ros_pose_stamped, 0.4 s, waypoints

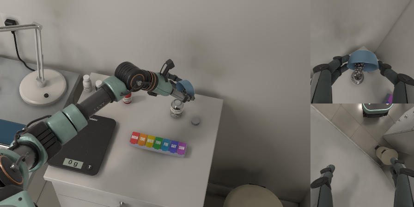R 656 -236 207, 0 0 -100, 0 100 0, 126, tips 0 -75 146, 12 74 147, -12 74 147. L 683 482 130, 77 -8 -63, 1 -99 14, 62, tips 0 42 145, 12 -36 147, -12 -38 146. Camera 146 -190 1175, 33 51 -80, 86 -51 2
right_pose: {position: {x: 0.6563, y: -0.2363, z: 0.2074}, orientation: {x: 0.000, y: -1.000, z: 0.001, w: 0.001}}
right_gripper: {position: 0.1261}
right_thumb: {thumb_x: 0.0000, thumb_y: -0.0749, thumb_z: 0.1456}
right_index: {index_x: 0.0115, index_y: 0.0736, index_z: 0.1467}
right_middle: {middle_x: -0.0115, middle_y: 0.0736, middle_z: 0.1467}
left_pose: {position: {x: 0.6828, y: 0.4821, z: 0.1297}, orientation: {x: 0.903, y: 0.033, z: 0.423, w: 0.061}}
left_gripper: {position: 0.0618}
left_thumb: {thumb_x: 0.0000, thumb_y: 0.0419, thumb_z: 0.1453}
left_index: {index_x: 0.0115, index_y: -0.0357, index_z: 0.1468}
left_middle: {middle_x: -0.0115, middle_y: -0.0383, middle_z: 0.1464}

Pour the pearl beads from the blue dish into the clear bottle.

right_pose: {position: {x: 0.6565, y: -0.2363, z: 0.2073}, orientation: {x: 0.000, y: -1.000, z: 0.001, w: 0.001}}
left_pose: {position: {x: 0.6827, y: 0.4798, z: 0.1299}, orientation: {x: 0.904, y: 0.007, z: 0.424, w: 0.056}}
left_gripper: {position: 0.0470}
left_thumb: {thumb_x: 0.0000, thumb_y: 0.0280, thumb_z: 0.1434}
left_index: {index_x: 0.0115, index_y: -0.0247, index_z: 0.1454}
left_middle: {middle_x: -0.0115, middle_y: -0.0272, middle_z: 0.1454}
